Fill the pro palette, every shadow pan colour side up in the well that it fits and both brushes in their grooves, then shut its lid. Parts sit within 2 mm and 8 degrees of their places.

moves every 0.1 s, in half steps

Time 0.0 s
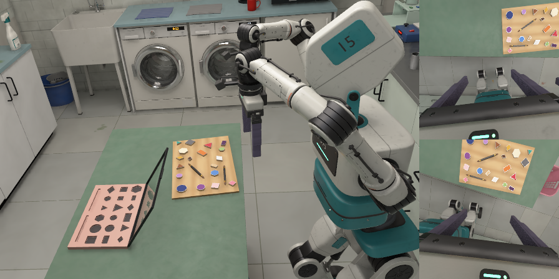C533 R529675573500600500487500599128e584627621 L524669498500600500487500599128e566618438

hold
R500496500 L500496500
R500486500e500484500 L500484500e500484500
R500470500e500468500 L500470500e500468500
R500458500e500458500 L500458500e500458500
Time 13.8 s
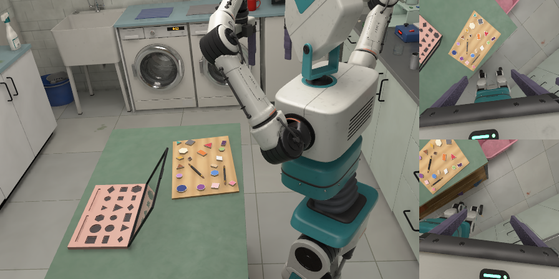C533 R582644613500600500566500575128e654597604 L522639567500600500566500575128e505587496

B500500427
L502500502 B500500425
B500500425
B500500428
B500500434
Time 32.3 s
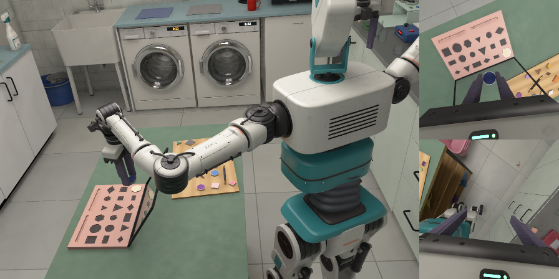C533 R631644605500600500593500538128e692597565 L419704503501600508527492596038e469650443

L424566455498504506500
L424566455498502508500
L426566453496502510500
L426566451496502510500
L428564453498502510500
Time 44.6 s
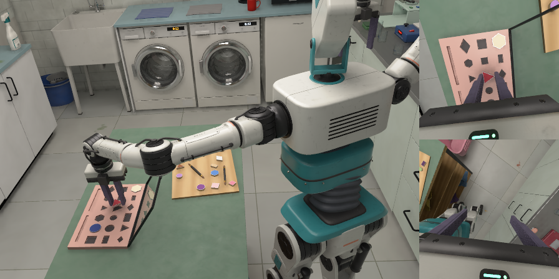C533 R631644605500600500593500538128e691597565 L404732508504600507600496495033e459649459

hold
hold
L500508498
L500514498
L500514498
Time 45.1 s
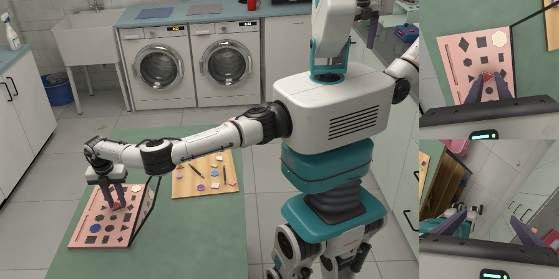C533 R631644605500600500593500538128e691597565 L404734508504600507600497495033e459649459

L500510498
L500506496
L498502496
L498502496498500500500
L498502496494500502500
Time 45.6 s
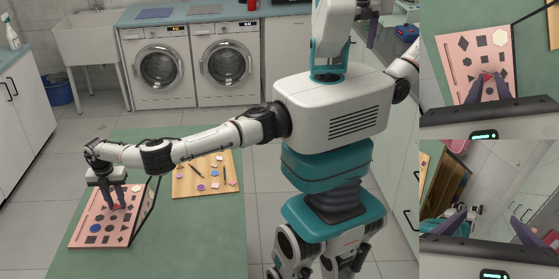C533 R631644605500600500593500538128e691597565 L403736507504600506600497495033e459649459

L500504498492500504500
L500504500492500504500
L502504500494500504500
L502504500496502502500
hold
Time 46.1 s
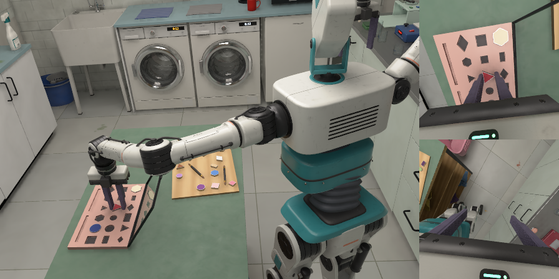C533 R631644605500600500593500538128e691597565 L404736507500600501600500495033e459649460

L500502500498500500500
hold
hold
L500502500500500500510
L500502500500500500508
hold
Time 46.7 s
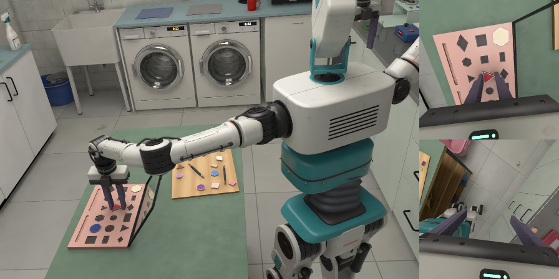C533 R631644605500600500593500538128e691597565 L403736507500600500600500495040e459649460

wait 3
L500502500
hold
hold
L500492502
L502480508
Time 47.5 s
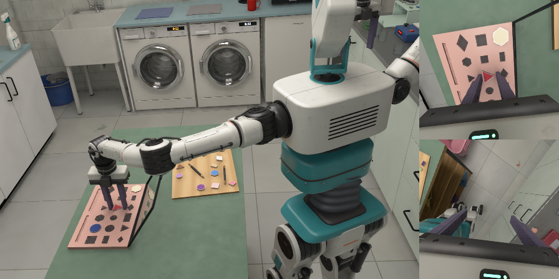C533 R631644605500600500593500538128e691597565 L404736507500600500600500495041e459649460

L507470532500502500500
L514468555500504500500
L521470577500506502500
L528474591500508502500
L532478597500510500500
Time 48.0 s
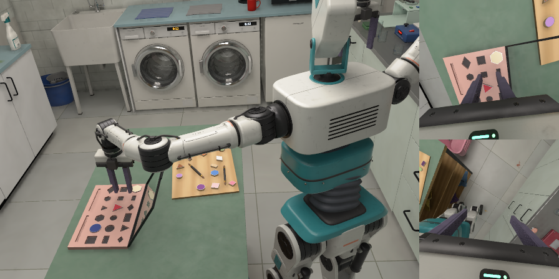C533 R631644605500600500593500538128e691597565 L408728523499600500600501491041e456650466

L534480599502512500500
L538484596502514502500
L544486594500516502500
L550490590500516500500
L554494590500516500500
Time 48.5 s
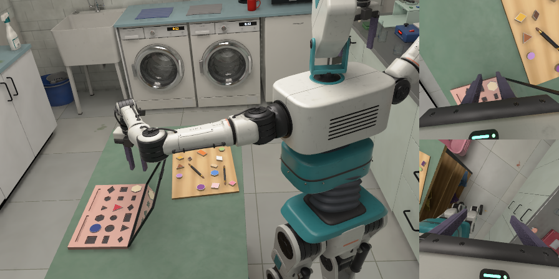C533 R631644605500600500593500538128e691597565 L420724549498600501597502478041e453652480

L556496588500516500500e493500560
L560498585500518500500
L562502583500518500500
L564506583500516500500
L564506583500514498500
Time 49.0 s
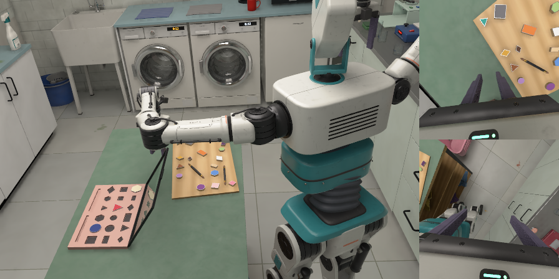C533 R631644605500600500593500538128e691597565 L436724572498600500593502462041e452653498

L566508581500514498500
L566510581500512498500
L564512581502512500500e519506575
L564514581502512500500e523500575
L564516579500510498500
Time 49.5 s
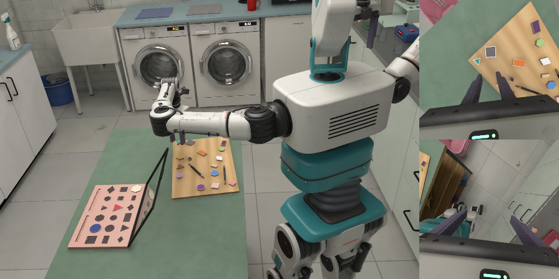C533 R631644605500600500593500538128e692596565 L454727594499600500587501452041e457655519

L553516568500508498500
L542514552
L525514531502502500500
L513512515
L504506506
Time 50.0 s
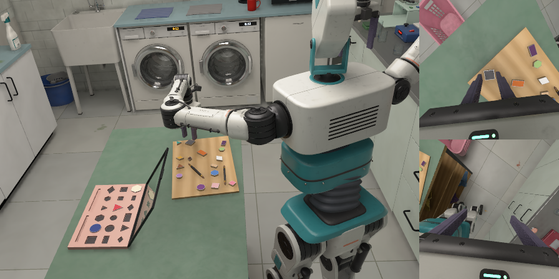C533 R631644605500600500593500538128e691597565 L464730606500600500585500448041e463657532

hold
hold
L498510496
L496522492
L496524492
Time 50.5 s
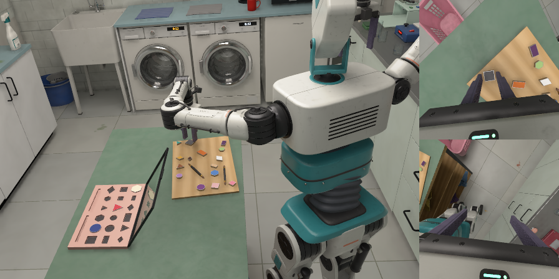C533 R631644605500600500593500538128e691597565 L464733606500600500585500448041e463658531

L498520498
L500514500
L502508500
L500504500
hold
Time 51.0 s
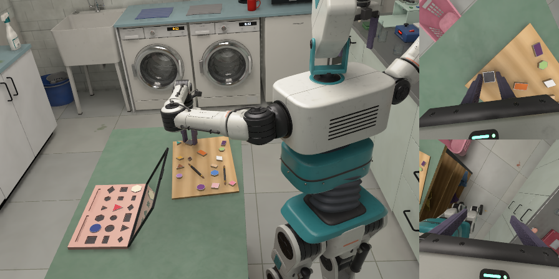C533 R631644605500600500593500538128e691597565 L464736606500600500585500448041e463660531

L500500500
hold
L500500500500502500460
hold
L500500500500500500500
hold
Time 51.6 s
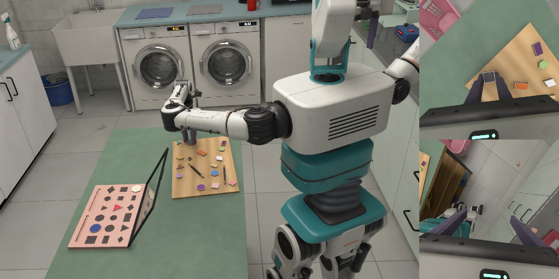C533 R631644605500600500593500538128e691597565 L464736606500600500585500447032e463660531

hold
hold
L498490498
L494478492
L481472475500498502500
L466470453498496502500
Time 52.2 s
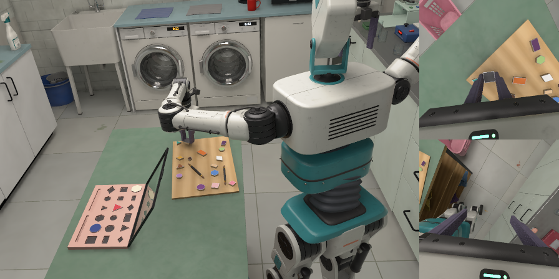C533 R631644605500600500593500538128e691597565 L461732602499600500586501448032e461658528

L449474434498494502500
L438478421498494502500e469480425
L434482417498492502500
L436484417498492502500
L436486417498492502500
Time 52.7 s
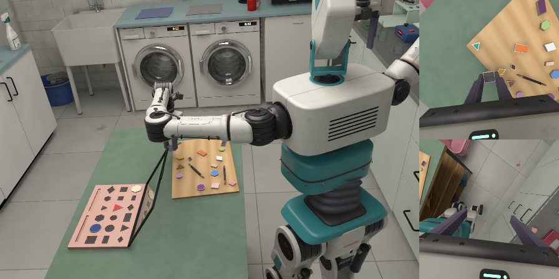C533 R631644605500600500593500538128e691598564 L444726580497600500589503454032e454654508

L434490415498490502500
L434492413498490504500
L436492413498490504500
L438494413498488504500e501488432
L440496411498488502500e503486436
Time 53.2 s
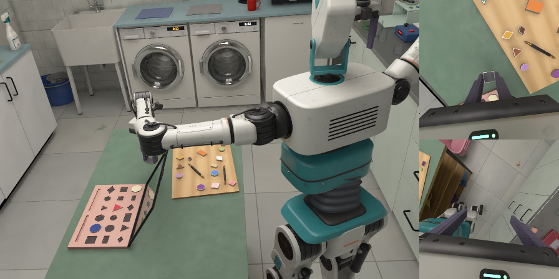C533 R631644605500600500593500538128e691597565 L426724557494600498593505464032e452653488

L444500408498488502500
L446500408498488502500
L446500408498488504500
L448502406498488504500
L452504404498488502500
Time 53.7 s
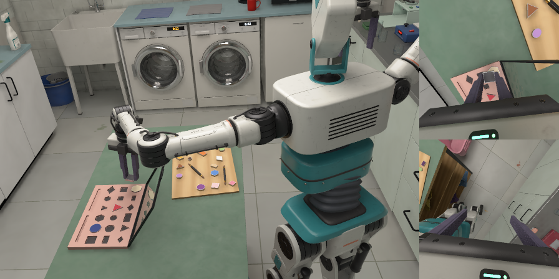C533 R631644605500600500593500538128e691597565 L412724531492600496596507474032e455651471

L456504404500488500500
L458506402500488500500
L459506400498488502500
L462508402498488502500
L464510402500488500500
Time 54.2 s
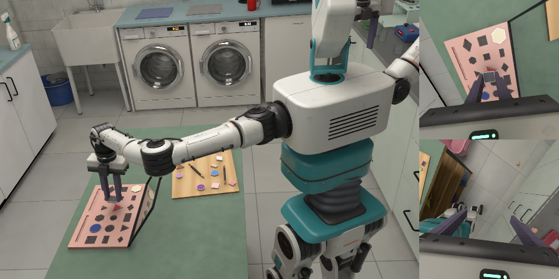C533 R631644605500600500593500538128e691597565 L400726504492600495599507485032e460648458

L464510402500490500500
L463512400500490500500
L463514400500492500500
L464514404500492500500
L470516417498494500500e500506496
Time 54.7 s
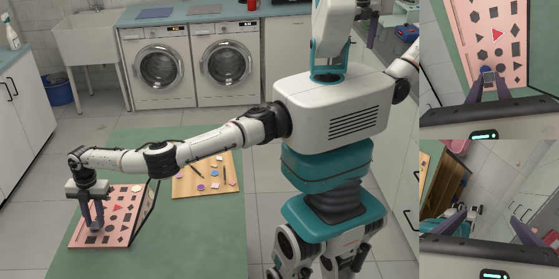C533 R631644605500600500593500538128e691597565 L390730478494600495600506494032e463647453

L475516437498496500500e498510502
L484512463
L491510480
L498506492
hold
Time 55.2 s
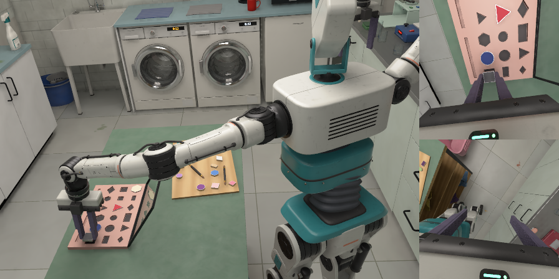C533 R631644605500600500593500538128e692597565 L388733470494600494600506495032e462648454

L500500500500498500500
hold
hold
L500506502
L500512502
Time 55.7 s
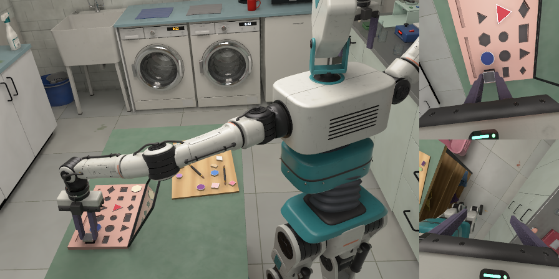C533 R631644605500600500593500538128e691597565 L387734470494600494600506495032e462649454

L500514502
L502510502
hold
L504502502
L504502502504500498500
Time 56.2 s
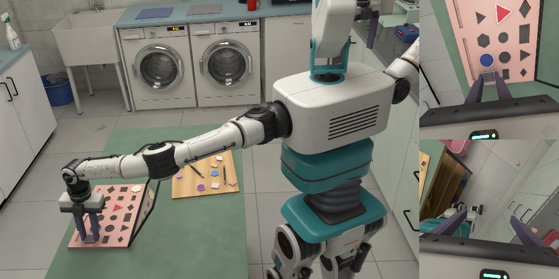C533 R631644605500600500593500538128e691597565 L388735471494600494600506495032e462649454

L502502502506500496500
L500504500506500494500
L500506500506500492500
L498504500504500494500
L498502500502500498500
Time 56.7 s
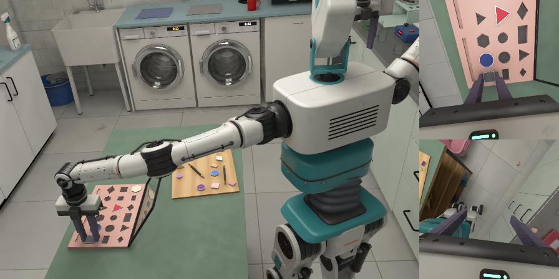C533 R631644605500600500593500538128e691597565 L388736471500600499600500495032e460650458

L498502500502500500500
hold
hold
hold
L500502500500500500510
L500502500500500500508
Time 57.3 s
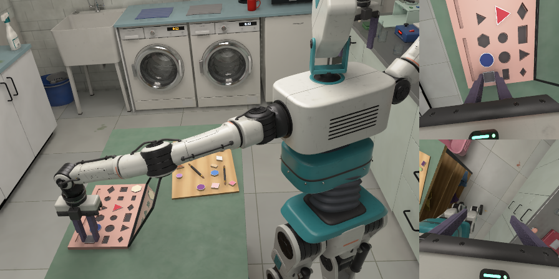C533 R631644605500600500593500538128e691597565 L388736471500600500600500495032e460650458

hold
hold
hold
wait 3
L502492502
L506478504
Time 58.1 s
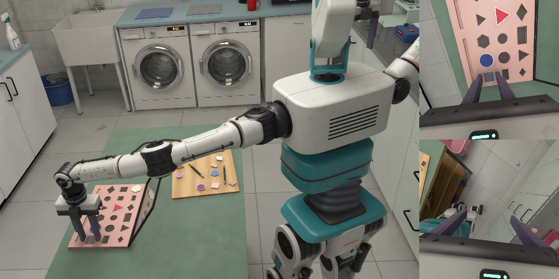C533 R631644605500600500593500538128e691597565 L388735471500600500600500495040e460650458

L519460513502498500500
L535446526504496500500
L552434538506496500500
L562428545506496500500
L568426547506496498500
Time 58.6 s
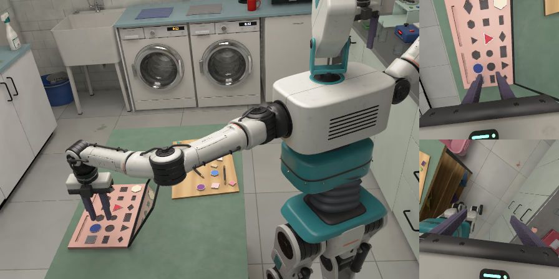C533 R631644605500600500593500538128e691597565 L401718480499600504600501499040e468646445

L570426549506494498500
L572428549506494498500e525500471
L574430549506494496500
L574434549508492496500
L578436551506492496500
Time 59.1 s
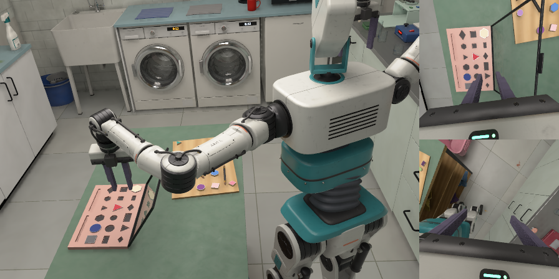C533 R631644605500600500593500538128e691597565 L420699493499600509600501505040e475645437

L582438550506492496500
L584442548506490496500
L588450548504490496500
L592460550502490494500e502484500
L596478552502488494500
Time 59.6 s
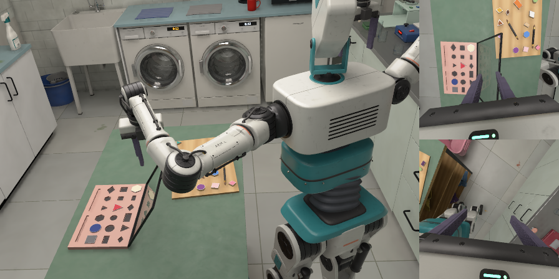C533 R631644605500600500593500538128e691597565 L444685506499599511599499515040e477643435

L598496552500486494500
L594520552498488496500
L588542550496488496500
L578564547494488494500
L566580545494490494500
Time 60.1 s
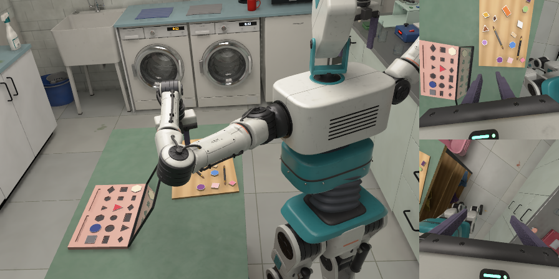C533 R631644605500600500593500538128e691597565 L467696518499600507596499527040e474641439

L552592542494492496500
L542596538494494498500
L534600535496494498500
L525600533496496498500
L517588525496496500500
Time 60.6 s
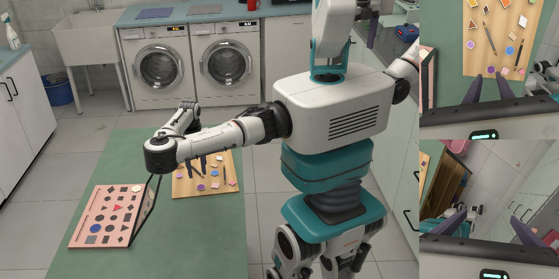C533 R631644605500600500593500538128e691597565 L477722528500600501595500532040e463643453

L509570518498498500500
L504544510
L502524504
hold
L500502500
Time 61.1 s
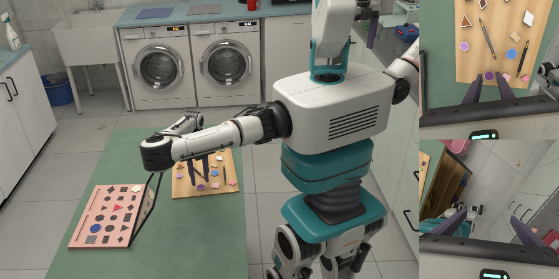C533 R631644605500600500593500538128e691597565 L477731530500600500595500533040e459646459

L500500500
hold
L500502500
L502510496
L504520490
L502522492
L500518498
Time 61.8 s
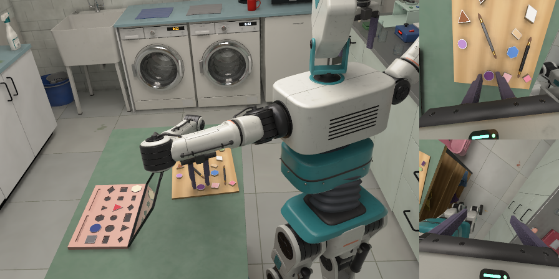C533 R631644605500600500593500538128e691597565 L478734528500600500595500533040e460646458

L500514500
L500508500
L500504500
hold
hold
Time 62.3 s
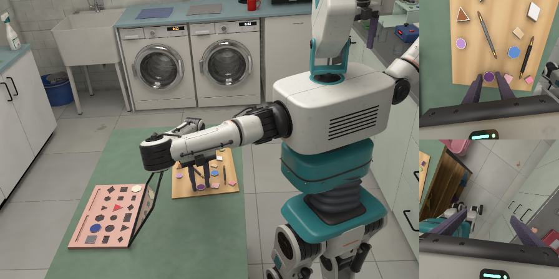C533 R631644605500600500593500538128e691597565 L478736528500600500595500533040e459646459

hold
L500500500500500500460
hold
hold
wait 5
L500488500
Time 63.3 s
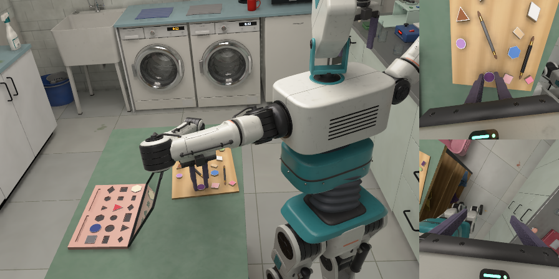C533 R631644605500600500593500538128e691597565 L478737528500600500595500533031e459646459

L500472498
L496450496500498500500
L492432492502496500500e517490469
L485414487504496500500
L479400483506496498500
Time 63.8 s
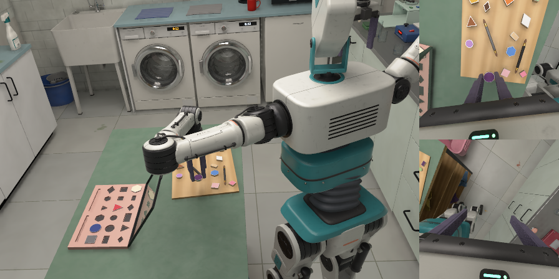C533 R631644605500600500593500538128e692596565 L476721527500600502594500535032e463643452

L475398477506494498500
L469398475506492498500
L459404472506490498500
L447410470506490496500e525504469
L432424465506486496500e519506479
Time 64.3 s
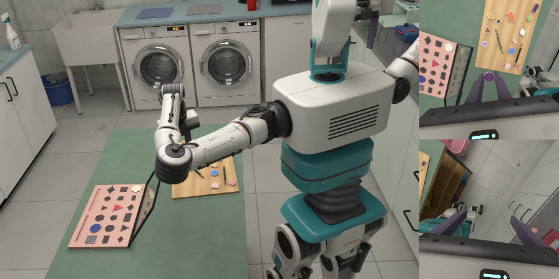C533 R631644605500600500593500538128e692597565 L466694520502600509591495541031e472641440

L420442462504484494500e513502485
L410470456502484494500e510496492
L404498454500484494500e504500496
L404522452496484496500
L408542454494486496500
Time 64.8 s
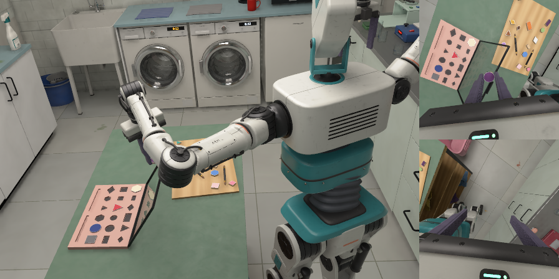C533 R631644605500600500593500538128e692597565 L442688508507599512583488554031e474641438

L414556456492488496500
L418564456492490498500
L422570453492490500500
L426574455492492498500
L430580455492492498500
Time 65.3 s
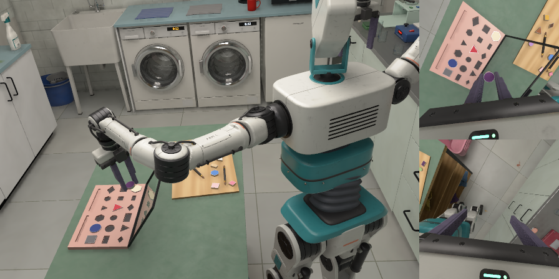C533 R631644605500600500593500538128e692597565 L421705496511599506577488563031e470641443

L432584455492494500500
L436584455492494500500
L440584457492496500500
L450576464494496502500
L463562472494498502500
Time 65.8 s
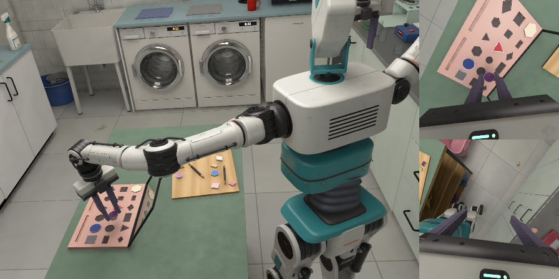C533 R631644605500600500593500538128e692597565 L405727485513599502573489567031e463645453

L479540481
L490524490
L496510496
hold
hold
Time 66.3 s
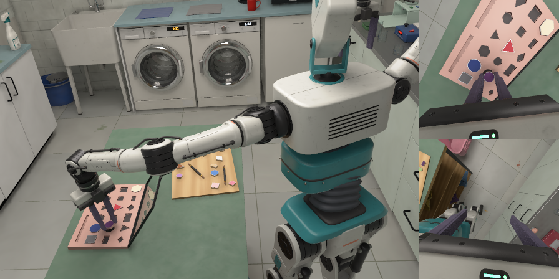C533 R631644605500600500593500538128e692597565 L402733482512599500573491567031e461646456

L498508500
L498514500
L498514500
L498510500
L498506500500498500500
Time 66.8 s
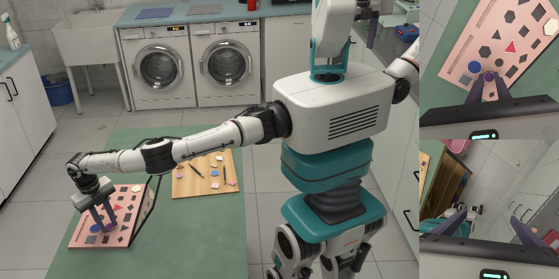C533 R631644605500600500593500538128e691597565 L401735483512599500573491567031e460647457

L496502500
L496502498500500504500
L498504500500500510500
L498504498501500514500
L500504500501500512500
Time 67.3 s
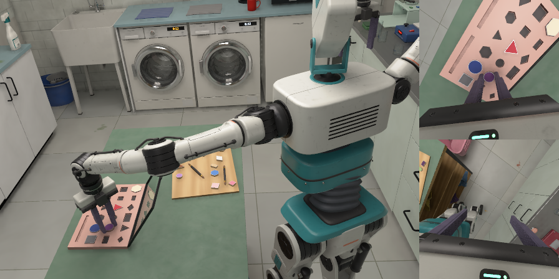C533 R632644605500600500593500538128e691597565 L401736482504600500574497568031e462645454

L500504500500500510500
L502504500500500508500
hold
hold
hold
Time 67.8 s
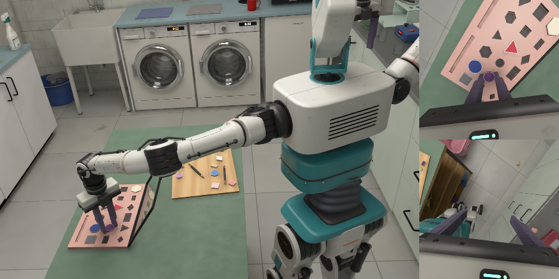C533 R631644605500600500593500538128e691597565 L401736482500600500574500568031e464643450

L500502502500500500510
L500502502500500500507
hold
hold
hold
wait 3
